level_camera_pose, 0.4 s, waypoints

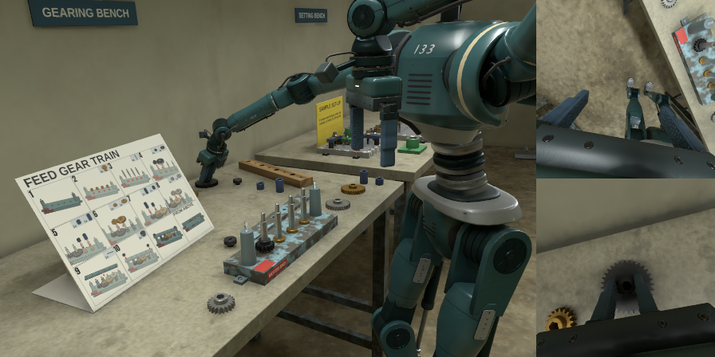R -254 464 1514, -39 88 27, 57 0 82, 27. L 160 185 707, 0 100 0, -19 0 98, 110. Base. Camera 492, -2 30 95, 100 6 0
R436616629461588527557500582027 L540546427500600500481500598110 B500500500

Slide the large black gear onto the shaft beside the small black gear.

R441603619462588528559500580000
